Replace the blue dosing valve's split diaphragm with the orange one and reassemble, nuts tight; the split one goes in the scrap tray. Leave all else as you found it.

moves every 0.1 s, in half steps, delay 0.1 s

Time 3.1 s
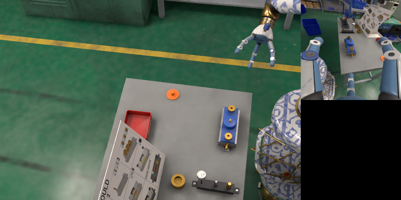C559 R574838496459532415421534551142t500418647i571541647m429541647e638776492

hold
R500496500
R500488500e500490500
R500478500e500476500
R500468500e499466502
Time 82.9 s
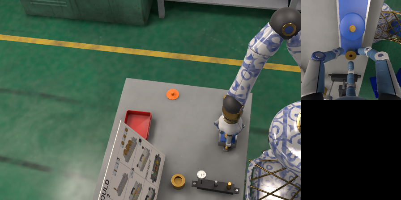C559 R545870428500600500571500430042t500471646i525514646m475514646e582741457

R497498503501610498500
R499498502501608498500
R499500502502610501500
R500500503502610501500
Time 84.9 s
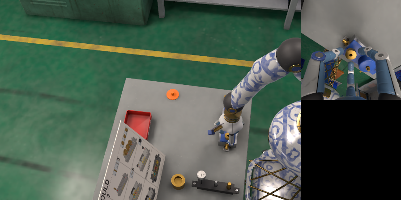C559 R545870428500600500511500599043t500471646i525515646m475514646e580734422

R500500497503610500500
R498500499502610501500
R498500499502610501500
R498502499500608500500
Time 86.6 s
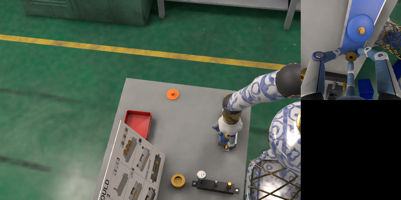C559 R544872428500600500590500457039t500472646i524514646m476513646e578739403

Rt500504500i496498500m504498500
Rt500504500i496498500
Rt500504500i496498500m504498500
Rt500504500i499499500
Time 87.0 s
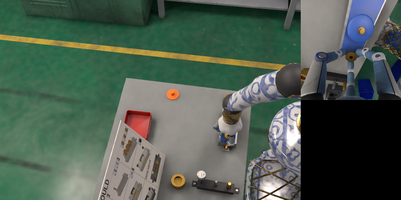C559 R544872428500600500590500457029t500478646i519512646m481511646e578739403

Rt500504500i501500500m504498500
Rt500502499i497498499m502499499
Rt500504498i492495497m506496497
Rt500505497i490494496m507496496
R500500500500496500500
R500500500500478500500i492495497
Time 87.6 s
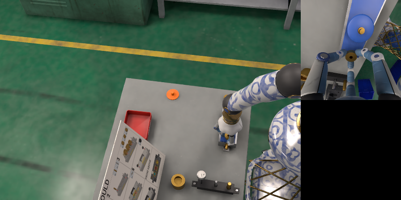C559 R545872428500600500591500458025t500480646i518511646m483510646e578739403

R501500498500454500500
R503498500500424500500i492495496
R503498500498402499500t500506498i492494496m508497497
R503498500498392499500t500507497i491494495m509497496
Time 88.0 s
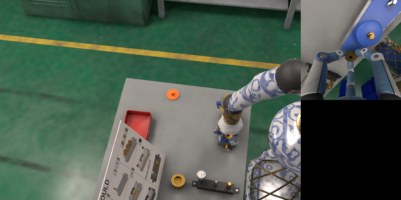C559 R545872428500600500600500498025t500479646i517510646m483509646e578738406

R503498500498388499500t500508497i490494495m510496496
R502498501497386500500
R502498501497386500500
R503498503498386499500
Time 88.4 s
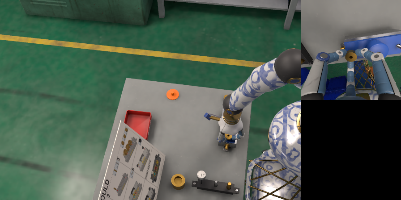C559 R545872428500600500570500572024t500480646i517510646m483509646e578736414

R503498503498386499500
R503498503498386499500
R502498504497388500500
R500498503498386499500
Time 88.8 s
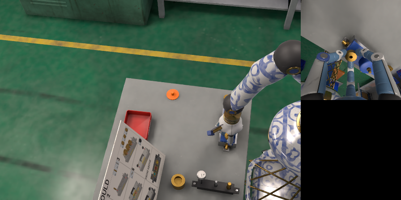C559 R545872428500600500493500600024t500480646i518510646m484509646e579735421

R500498503498386499500
R500498503498388499500
R500498503498388499500e503500542
R500498503498388499500
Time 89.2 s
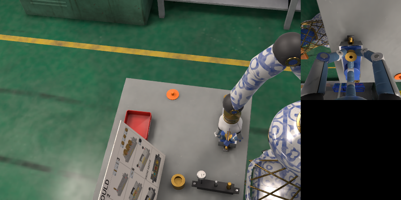C559 R545872429500600500422500562024t500480646i518510646m483509646e579735427

R500498503498388499500
R499498502498386499500
R499498502498386499500i489492495m509497496
R499498502498386499500
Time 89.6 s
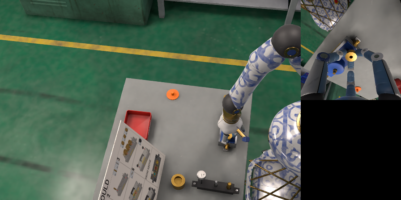C559 R544872429500600500401500483024t500480646i518511646m484509646e579736435

R499498502497388500500
R500498500497388500500
R498498499500388500500
R498498499500386500500
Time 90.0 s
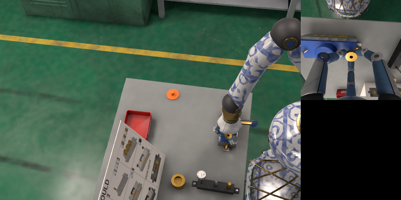C559 R544872429500600500446500416024t500480646i518511647m484510646e580737443

R500498497498386499500
R501498498498386499500
R501498498500388500500
R501498498499386502500
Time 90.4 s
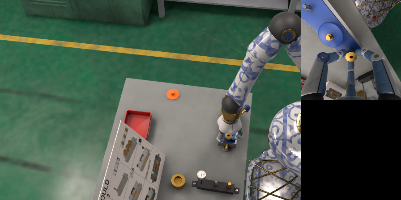C559 R544871428500600500526500403024t500480646i518510647m484510646e580739451

R501498498497386500500i488493494m508495496
R503498500498386499500
R503498500500390500500
R503500500500408500500
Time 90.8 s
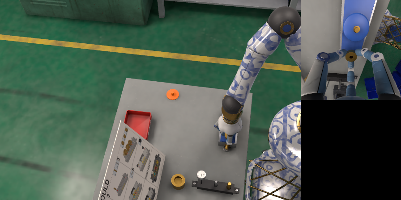C559 R545871428500600500589500454024t500480646i518510646m484510646e581742459

R503500500499434502500e504516529
R501500498499464502500
R500498500500488500500
hold
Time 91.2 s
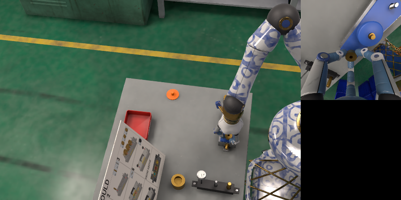C559 R545871428500600500600500494024t500480646i518510646m484509646e582745464

hold
R500496500
R500490500
R500480500
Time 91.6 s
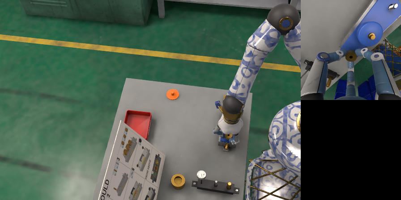C559 R545871428500600500600500494024t500480646i518510646m484509646e582745464

R498472496500502500500
R489464485500512500500
R475464474500524500500
R460474455500532500500
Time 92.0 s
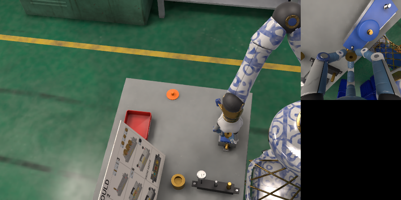C559 R543864426500600500599500488024t500480646i518510646m484509646e585742463

R449492443500534500500
R450518442500532500500
R458542451500532500500
R473562469500532500500
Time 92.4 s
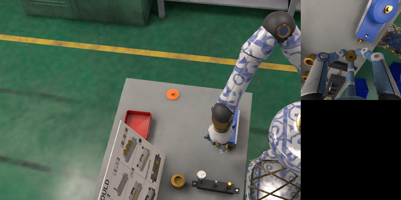C559 R534865415500600500594500465024t500480646i518510646m484509646e577744457

R489574485499532502500
R498568496500532503500
R502554501500532503500
R502538501502532501500t501508497i488494495
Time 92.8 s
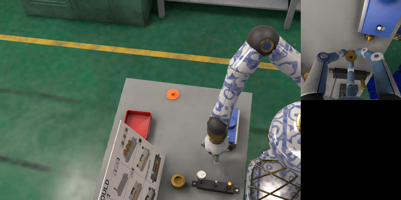C559 R531879412500600500582500443024t500480646i518510646m484509646e565752450

R502528501500530500500
R500518500500520500500
R502510501
R500504500
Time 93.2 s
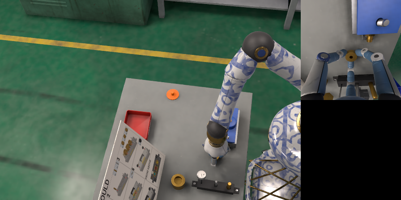C559 R531885412501600500571500430024t500480646i518511647m483509646e562755447

R500502500
R500502500
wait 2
Rt501506498i491495496m506497497
Rt500502499i497498499m502499499
Rt500499500i501500500m499500500
Rt500499500i501501500m499501500
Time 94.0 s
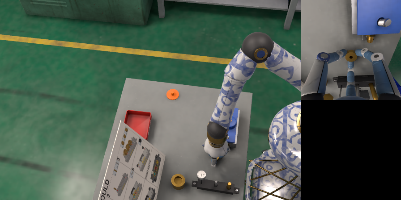C559 R531885412500600500571500430026t500479646i518511647m482510646e561756447

R500496500t500498500i502501500m499501500
R500490500500502503500t500498500i502501500m498501500
R502476501497512513500t500494500i505503500m495503500
R504458501495522522500t500489500i509505500m490506500
R504438501496526520500t500485500i513507500m487508500
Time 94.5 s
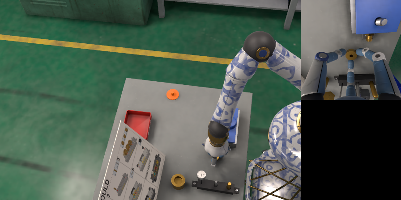C559 R531883412497600499569502427032t500476647i521513647m480511646e564753445

R505426504497526513500t500488500i511506500m488507500
R507424516496528507500
R515432531496528502500
R524452549498528499500
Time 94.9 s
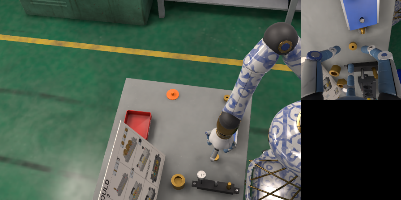C559 R532869413485599498553507415062t500461647i533519647m467519646e577739442

R532474564500528497500
R537488571498528499500
R537496571498526499500
R535500572500526494500
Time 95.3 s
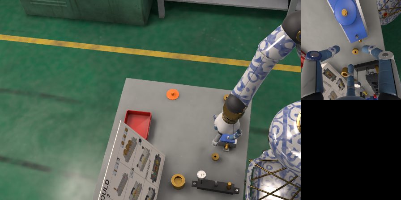C559 R538862426485599500534505406064t500460647i535520647m465520646e589732446

R534504571499528489500
R528508563497528482500
R522510548497526476500
R512512529497516482500e490520539
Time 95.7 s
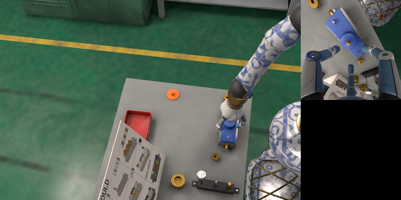C559 R545862440492600501515502401064t500460647i535520647m465520646e594732452

R507512514
R502508504
R500504500
hold
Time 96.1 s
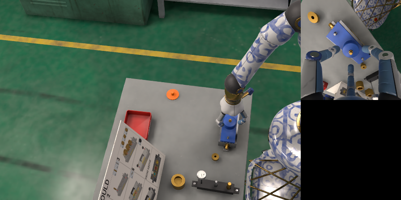C559 R547865444500600500508500400064t500460647i535520647m465520646e592735457

hold
hold
R499508502
R499518504
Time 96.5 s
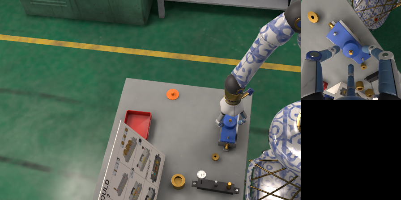C559 R547865444500600500508500400064t500460647i535520647m465520646e592735457

R499522504
R499522502
R500520500
R500520500
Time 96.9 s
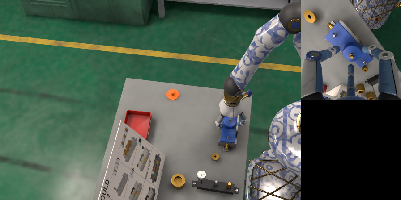C559 R547870445500600500508500400064t500460647i535520647m465520646e588738458

R501518498
R501514498
R500510500
hold
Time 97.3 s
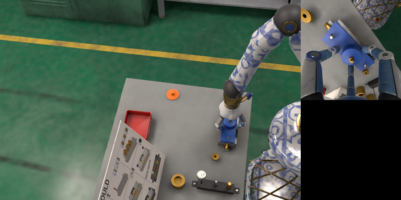C559 R547873445500600500508500400064t500460647i535520647m465520646e585740459

R500502500
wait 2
Rm500500501
Rt500503500i497498500m502499501
Rt500505500i495497500m504498501
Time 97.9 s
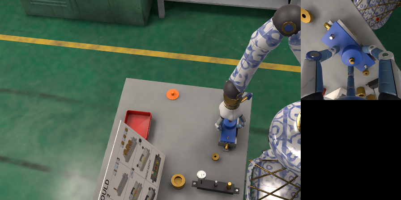C559 R547874445500600500508500400064t500460647i535520647m465520646e584740458

Rt500505500m505498500
Rt500505500i495497500m505497500
Rt500505500i499500500m505497500
Rt500505500m505497500
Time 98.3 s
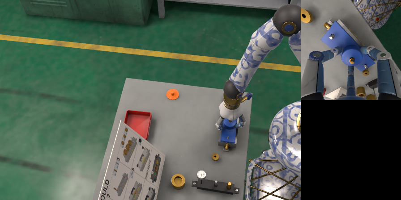C559 R547874445500600500508500400054t500467647i530518647m469518647e584740458

Rt500505500m505497500
Rt500500499m505497500
Rt500499500m505497500
Rm505497500
Rt500503500i496497499m503499499
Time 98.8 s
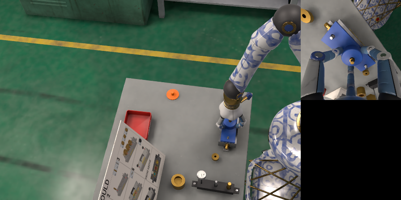C559 R547874445500600500508500400049t500468647i531518647m474514647e584740459

Rt500508497i489493496m509495496
Rt500513496i483490494m515492493
Rt500513495i482489493m517490492
Rm516491493
Ri483490494
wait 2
R500494500
R500488500
R500480500
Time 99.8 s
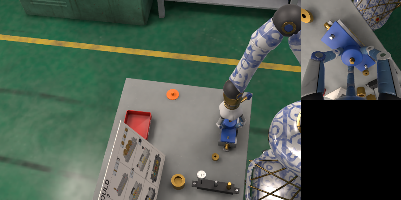C559 R547874445500600500508500400045t500471646i529517646m476514646e585740459

R499470502
R495456506500500503500
R485448514502500504500
R464452530
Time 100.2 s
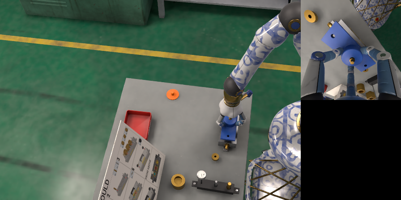C559 R547868445499600500508500400045t500471646i529518647m476514646e590737458

R443466546
R429482555
R428498557
R433520553
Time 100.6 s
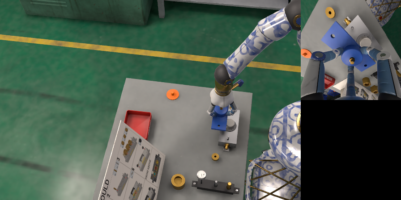C559 R538860452498600501508501400045t500471646i529517647m476514646e592738462

R443542546i482491493
R463562528
R484574513
R497568500
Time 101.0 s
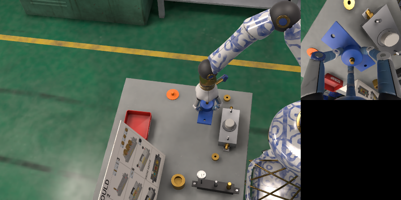C559 R524868463499600500508500400045t500471646i529518646m476513646e583748470

R501554498
R501538498500500500500
R500526500500500497500
R500516500500500497500
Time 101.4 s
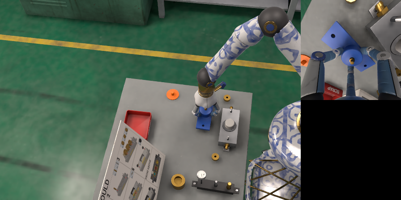C559 R524881463499600500508500400045t500471646i529518646m476513646e576755471

R501510498
R500504500
R500502500
hold
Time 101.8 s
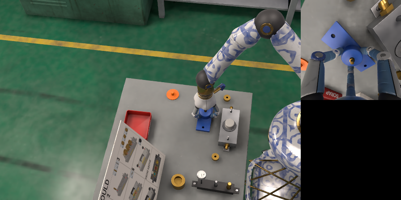C559 R524884463500600500508500400045t500471646i529518646m476513646e574758472

hold
R500500500t500509497i487492496m513494495
Rt500503499i496497499m504498499
Rt500499500i501500500m499500500
R500498500t500499500i501501500m499501500
R500496500t500498500i501501500m499501500
R500490500t500498500i502501500m498501500
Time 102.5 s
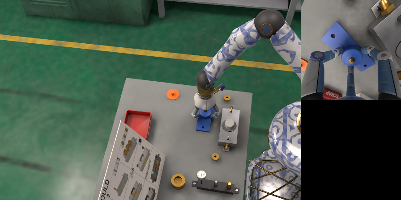C559 R524884463500600500508500400049t500469646i531519647m474514646e574758471

R503476500502500507500t500494500i505502500m494503500
R505458497505500512500t500494500i505502500m493504500
R515440489504500511500t500495500
R525432480i501500500e548446483
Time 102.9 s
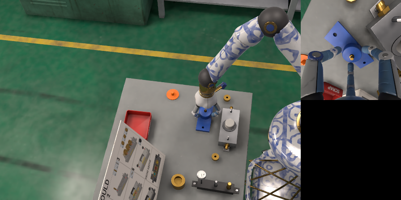C559 R524879463495600502508502400059t500464646i534521647m469517646e577753469

R545446465i498499500m499501500e547450479
R563466451
R571484442
R569496443498500496500
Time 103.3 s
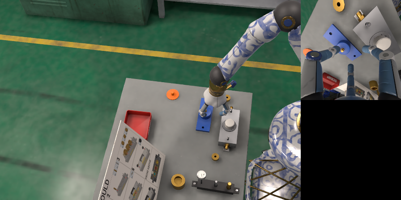C559 R533868456493600503508503400062t500461646i534520647m467519646e587741463

R559502453495500490500i500499500
R544506464495500485500
R527508478
R515510489
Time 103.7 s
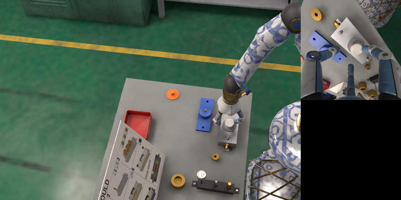C559 R545868446498600501508501400062t500461646i534520647m467519646e589737458

R507506495
hold
hold
R500500500
hold
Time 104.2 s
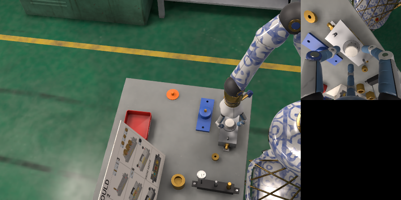C559 R547869445500600500508500400062t500461646i534519647m467519646e588737458

hold
R500510500t500504500i495498500m504498500
R501518498
R501522498t500504500i496498500
R500522500t500503500i495497499m505497499
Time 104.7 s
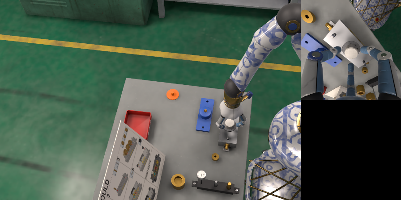C559 R547872444500600500508500400054t500465646i530518647m470517646e587738458

R502518501t500501500i499499500m501500500
R500514500t500504500i494497499m505497499
R500508500t500500501i501500500m499501500
R500506500t500499500
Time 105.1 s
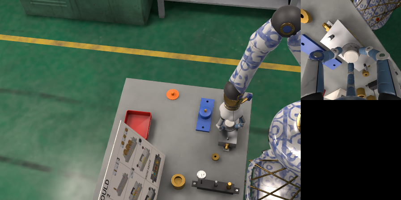C559 R547875444500600500508500400046t500468646i526515646m473515646e583740458

hold
hold
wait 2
Rt500504500i496498500m503498500
hold
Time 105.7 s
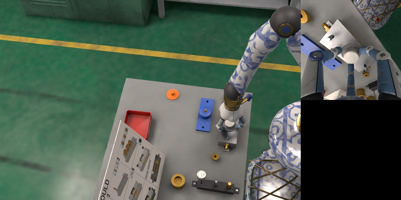C559 R547876444500600500508500400051t500466646i528516646m471517646e582741458

Rt500504500
Rt500504500i496498500m503498500
Rt500504500
Rt500504500i496498500m503498500
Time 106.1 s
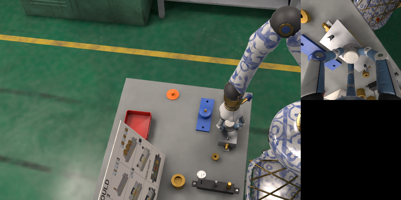C559 R547876445500600500508500400041t500472646i524514646m475514646e582741458

Rt500504500i496498500m503498500
Rt500504500i496498500
Rt500499500i501500500m503498501
Rt500499500i501500500m503498501
Rt500502499i497498499m501500499
Rt500507498i492495497m505497497
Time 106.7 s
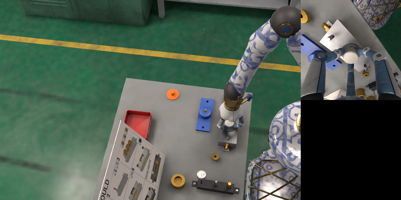C559 R547876444500600500508500400035t500474647i522513647m479512647e582741458

hold
Rt500506498i492495497m506496497
Rt500506498m507496497
hold
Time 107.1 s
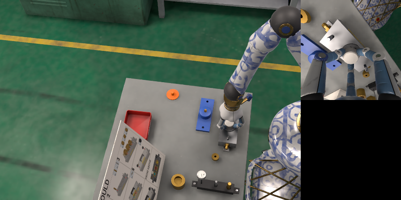C559 R547876445500600500508500400032t500476646i521512646m479512646e582741458

Rm506497498
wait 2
R500494500
R500488500
R500480500
R497472497
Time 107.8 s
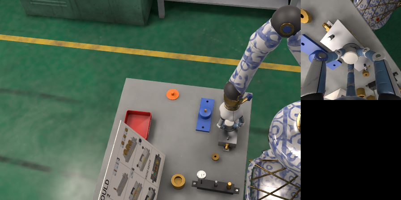C559 R547875445500600500508500400032t500476646i521512646m479512646e583740458

R485464493500500506500
R472460487502500513500
R454470477
R438484468
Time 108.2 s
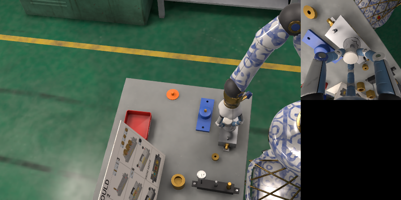C559 R544868443495600501508502400032t500476646i521512646m479512646e588736455

R429496466499500502500
R429502466
R434512467499500502500t500507498i491495497
R438526471t500508497i490494496m508496497
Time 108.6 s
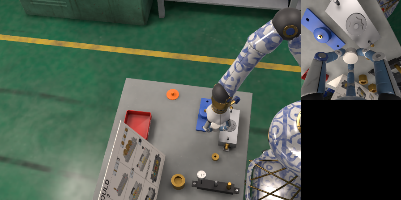C559 R530866436494600501508502400032t500476646i521512646m479512646e582740454

R457548479t500506498i491495496m506496498
R476564488t500507497i490494495m508496497
R491564495t500508497i489493495m509495497
R498554499m510495496
